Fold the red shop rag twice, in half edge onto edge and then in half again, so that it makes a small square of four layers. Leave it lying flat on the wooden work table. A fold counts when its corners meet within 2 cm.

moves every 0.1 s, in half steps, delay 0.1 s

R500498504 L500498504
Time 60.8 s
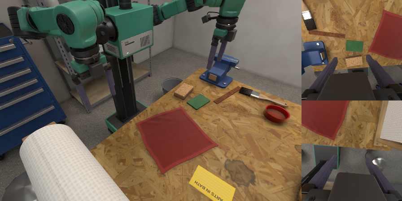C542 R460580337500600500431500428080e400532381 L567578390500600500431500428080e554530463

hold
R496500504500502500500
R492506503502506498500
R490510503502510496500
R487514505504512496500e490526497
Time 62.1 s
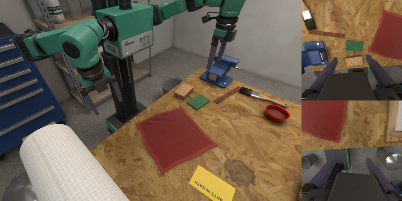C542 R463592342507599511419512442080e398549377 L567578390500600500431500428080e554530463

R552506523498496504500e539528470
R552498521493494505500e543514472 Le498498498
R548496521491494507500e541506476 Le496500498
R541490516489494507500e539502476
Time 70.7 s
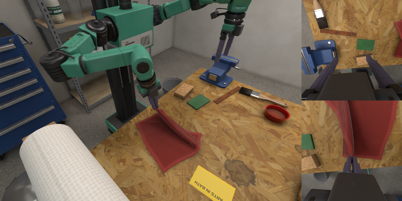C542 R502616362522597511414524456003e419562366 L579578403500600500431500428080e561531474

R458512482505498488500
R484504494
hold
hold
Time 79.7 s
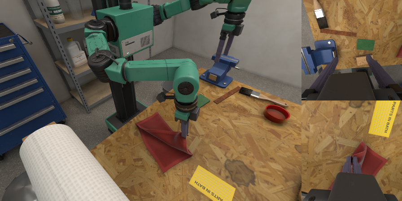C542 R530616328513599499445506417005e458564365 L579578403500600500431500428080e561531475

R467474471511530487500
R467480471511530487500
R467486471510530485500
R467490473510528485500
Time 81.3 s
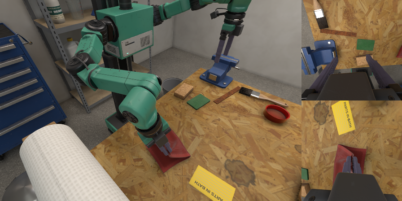C542 R513616309535594504420532450005e441565363 L579578403500600500431500428080e561531474

R495552473500504498500
R502548482
R505540490498500500513
R502522496
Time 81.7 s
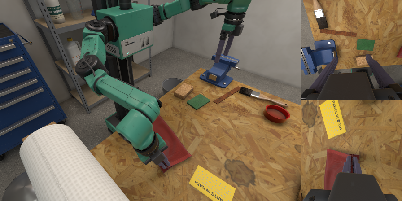C542 R512627304537593505419534452005e448567364 L579578403500600500431500428080e561531474

hold
hold
hold
hold
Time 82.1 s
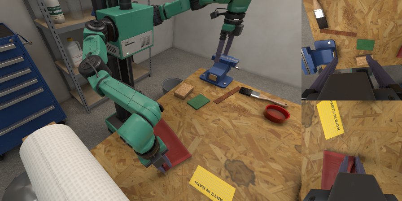C542 R512629303537593504419534451018e450568364 L579578403500600500431500428080e561531474

hold
hold
hold
R499496506
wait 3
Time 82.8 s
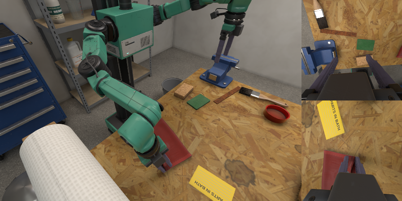C542 R512628303537593504419534451018e450568364 L579578403500600500431500428080e561531474

R476492496502500500500
R455486489502500500506
R457468506498492502500
R473454529496484504500
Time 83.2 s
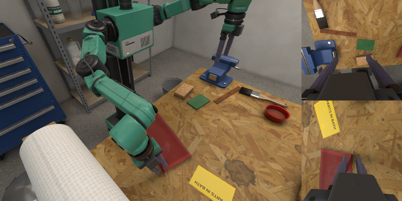C542 R507627302536593505419534451024e448567364 L579578403500600500431500428080e561531474

R486456541493474505500
R496470544491468507504e474488497
R499478546489464507500
R499480548489464507500
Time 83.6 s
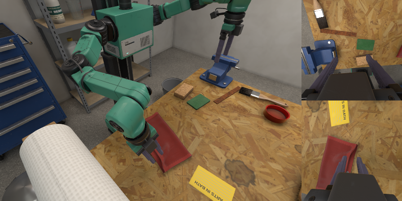C542 R504619309531595505430527434028e437566363 L579578403500600500431500428080e561531474

R497482550491464507500
R495484554491466507503
R495488554491466507500
R495492550491464507500
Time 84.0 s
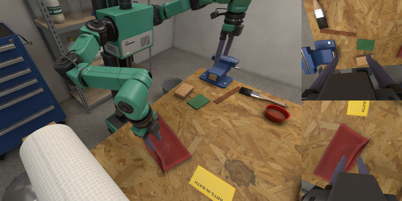C542 R504616320525597505448518416031e431565363 L579578403500600500431500428080e561531474

R495494546489464507500
R493496546489464507500
R491496547491464507500
R489498547491466507503
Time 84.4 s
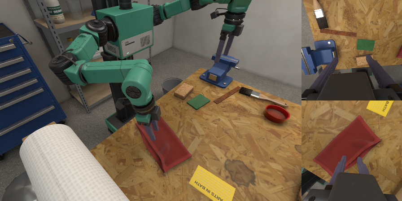C542 R502615329519598503472508404031e427564364 L579578403500600500431500428080e561531474

R489500547491466507500
R489500547491466507500
R489500549489464507500
R489502549489464507500
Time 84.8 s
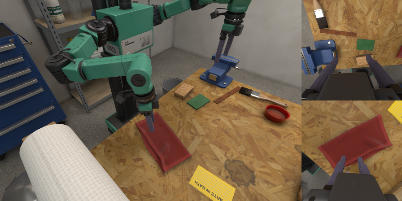C542 R500615339513599500497500400034e423564365 L579578403500600500431500428080e561531474

R489504551491466507500
R487502551491466507500
R487502551491464507500
R487504551489464507503
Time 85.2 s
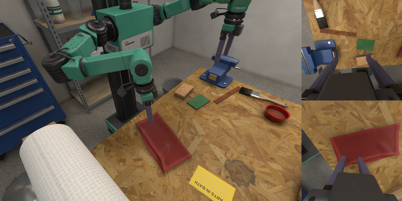C542 R498616350509599495523493403034e420564365 L579578403500600500431500428080e561531474

R487506549489466507500
R487504545491470505500
R493500529496482504500
R497500512
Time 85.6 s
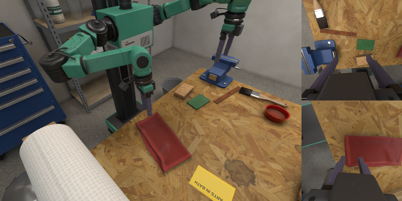C542 R495617359506599489545488412037e417564366 L579578403500600500431500428080e561531474

hold
hold
hold
hold
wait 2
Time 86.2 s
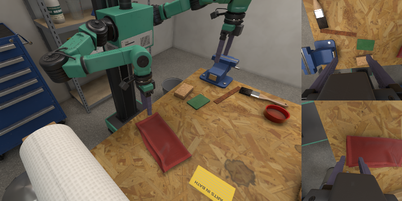C542 R495617360506599490546488412037e417564366 L579578403500600500431500428080e561531474

R500498500
hold
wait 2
R496520502
R494542501
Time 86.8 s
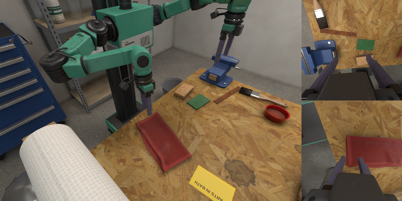C542 R495617359506599490546488412037e417564366 L579578403500600500431500428080e561531474

R494554503500498500500
R494552503
R494542503e498504502
R496528502
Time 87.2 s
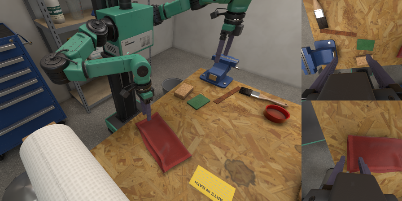C542 R494628360506599490547488412037e416566367 L579578403500600500431500428080e561531474

R498512502
hold
hold
hold
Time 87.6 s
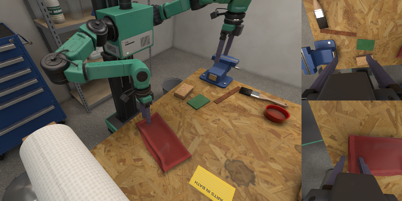C542 R494632360506599490547488412037e416566367 L579578403500600500431500428080e561531474

R500500502
R500502502
R500502502
R500502502
R500502500500500500492
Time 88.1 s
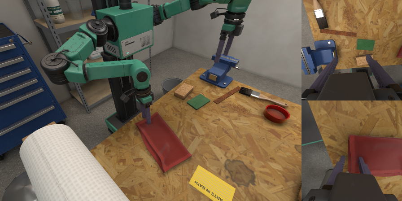C542 R494632360506599490547488412037e416566367 L579578403500600500431500428080e561531474

R500502498
R502500496500500500492
R502500496
R502502496500500500490
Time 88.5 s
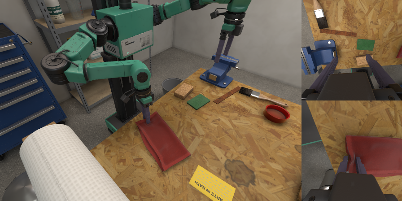C542 R494632359506599489547488412022e416566367 L579578403500600500431500428080e561531474

R503502494500500500490
R502504496500500500496
R503504494
R501502494
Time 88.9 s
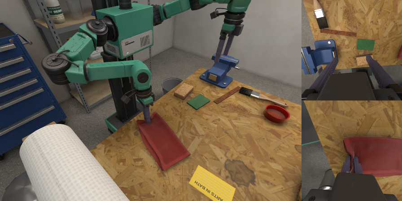C542 R495632358506599489547488413008e417567367 L579578403500600500431500428080e561531474

R501502494
R500504496
R500504498
hold
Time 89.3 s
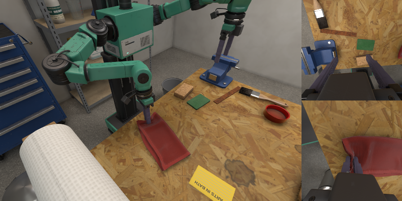C542 R495632357506599489547488413008e417567367 L579578403500600500431500428080e561531474

hold
hold
R505470488
R513438473502500502500
R522420460506500503500
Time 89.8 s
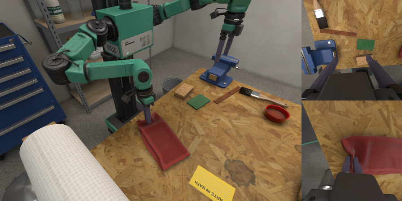C542 R496628355506599490547488412008e418566367 L579578403500600500431500428080e561531474

R527418450506500505500
R534426439506500505500
R539444430506500505500
R542470420506502503500
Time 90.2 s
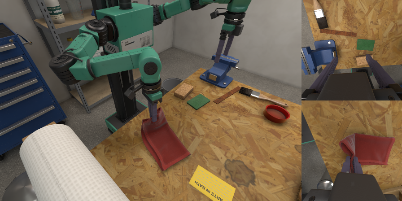C542 R503612343503600495547494412008e427564364 L579578403500600500431500428080e561531474

R545492414504502502500
R540512420504500502500
R535522433502500502500
R520516460
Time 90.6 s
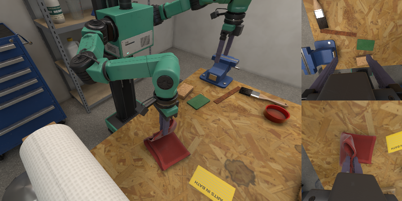C542 R512612326500600500547500412008e445563363 L579578403500600500431500428080e561531474

hold
hold
hold
hold
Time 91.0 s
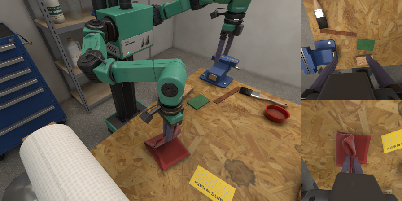C542 R513613323500600499547499412008e451563364 L579578403500600500431500428080e561531475

hold
hold
R498500502
R498500502
hold
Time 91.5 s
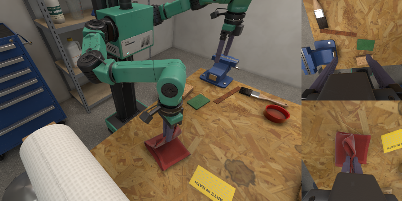C542 R513613322500600499547499411008e451563364 L579578403500600500431500428080e561531474

hold
R511512487
R521526474502500500500
R521538472
R516544478
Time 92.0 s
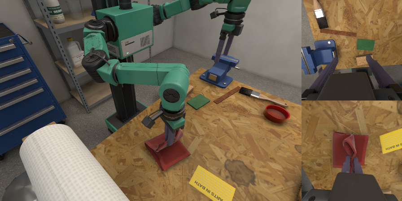C542 R516616319500600500546500411008e456563365 L579578403500600500431500428080e561531474

R509542487
R505534494498498500526
R500518500
hold
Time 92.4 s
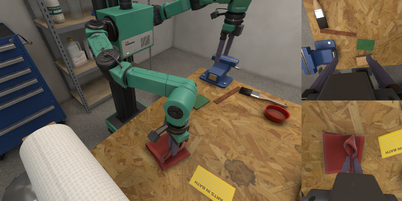C542 R518625316500600500547500412008e465564369 L579578403500600500431500428080e561531475

hold
hold
hold
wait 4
R497496506
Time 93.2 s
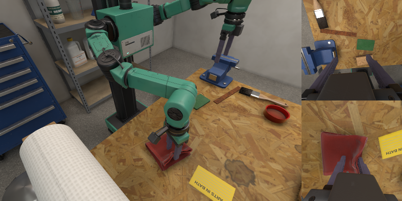C542 R518626315500600500547500412034e465565369 L579578403500600500431500428080e561531475

hold
R496496504
hold
hold
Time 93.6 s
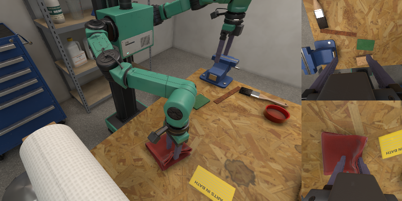C542 R518626316500600500547500412034e465565368 L579578403500600500431500428080e561531474

R505482492496502498509
R510464483490502495522
R507440489489500493500
R500422498490500495515e471474485
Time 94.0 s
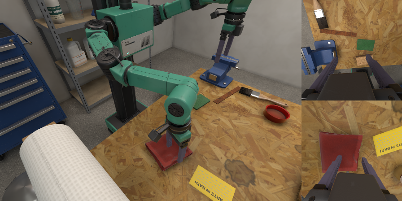C542 R520621313502600496546495412056e465563369 L579578403500600500431500428080e561531474

R493414507e481466490
R493416513498500498509
R493430513
R495448512
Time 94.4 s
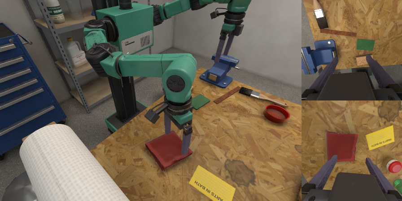C542 R519604314505600492546491412080e459557365 L579578403500600500431500428080e561531474

R497472508
hold
R498498504
hold
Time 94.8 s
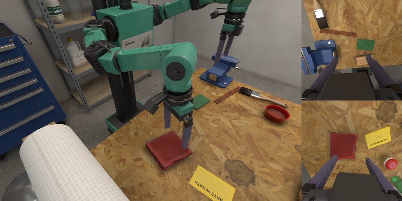C542 R519599315505600492546491412080e459555365 L579578403500600500431500428080e561531474

hold
hold
hold
hold
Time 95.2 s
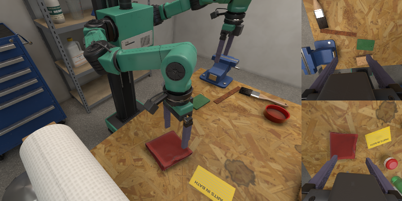C542 R519599315505600492546491412080e458555365 L579578403500600500431500428080e561531474

hold
hold
hold
hold
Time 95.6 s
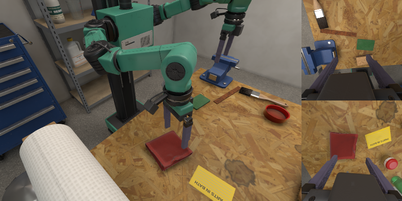C542 R519599315505600492546491412080e458555365 L579578403500600500431500428080e561531474

done
